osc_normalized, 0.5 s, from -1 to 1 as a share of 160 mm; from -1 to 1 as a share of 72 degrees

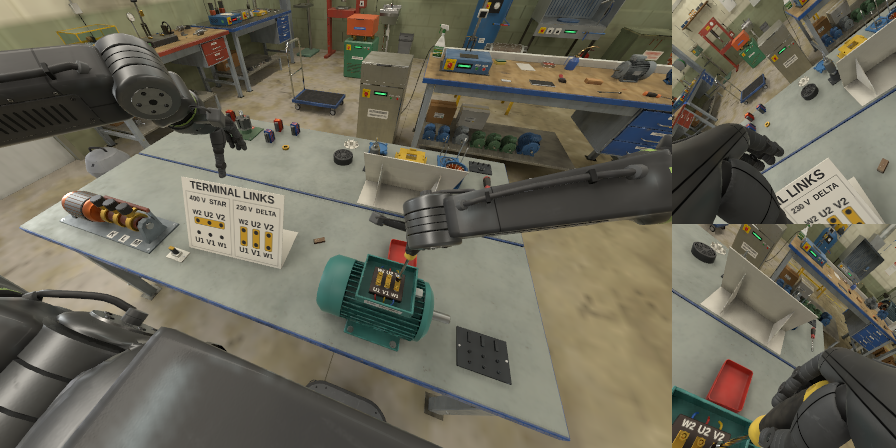R 452 -37 392, -1 1 -100, 97 -23 -1, 21, tips 13 21 104, 18 53 105, 3 56 104, -10 50 102, -23 52 92. L 443 372 527, 0 0 -100, -98 -21 0, 81, tips 13 10 103, 18 -89 104, 3 -90 105, -11 -90 102, -24 -88 86. Base. Camera 127 30 802, 61 21 -77, 33 -94 0

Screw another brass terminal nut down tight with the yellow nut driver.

[0.001, -0.002, 0.000, 0.002, 0.001, -0.045, 0.86, 0.000, 0.000, 0.000, 0.000, 0.000, 0.000, 0.000, 0.000, 0.000, 0.000, 0.000, 0.000, 0.000, 0.000, 0.000, 0.001, -0.005, 0.001, 0.000, 0.000, 0.000, -1.00, 0.000, 0.000, 0.000, 0.000, 0.000, 0.000, 0.000, 0.000, 0.000, 0.000, 0.000, 0.000, 0.000, 0.000, 0.000, 0.000, 0.000, 0.000]
